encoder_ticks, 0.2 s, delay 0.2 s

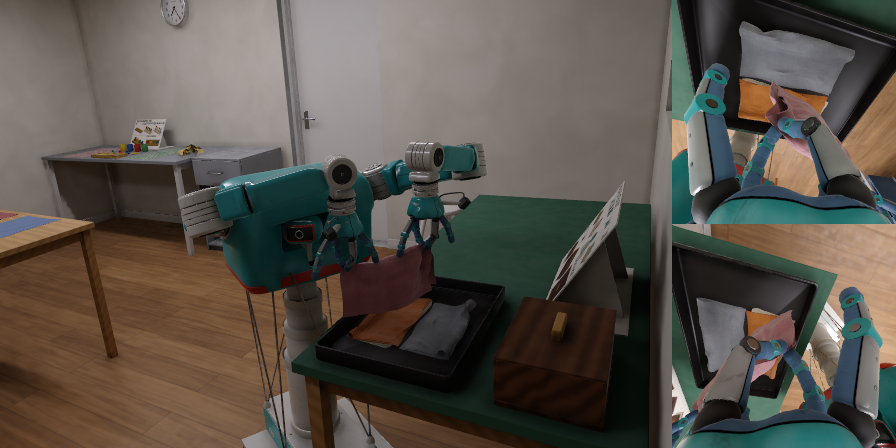R joints 105 40 -67 88 -76 100 72, 468 -83 213, 1 0 -100, -100 0 -1, 0, tips 0 -4 119, 76 0 122, 0 9 118, -75 0 121. L joints 101 47 -65 90 -76 102 68, 475 132 213, 0 0 -100, 100 0 0, 0, tips 0 0 120, 75 0 122, 0 -11 120, -76 0 121. Torso joints 322. Base. Camera 1389 -573 635, -85 44 -29, 48 88 -8
3238,2503,1282,3044,1189,3191,2869,0,0,-4,119,76,0,122,0,9,118,-75,0,121,3200,2581,1305,3077,1186,3208,2820,0,0,0,120,75,0,122,0,-11,120,-76,0,121,322,0,0,2048

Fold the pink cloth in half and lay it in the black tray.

3237,2503,1282,3044,1188,3190,2868,0,0,18,99,76,0,122,0,-21,91,-76,0,122,3200,2580,1304,3075,1186,3208,2819,0,0,-26,96,76,0,122,0,23,89,-76,0,121,322,16,-8,2169
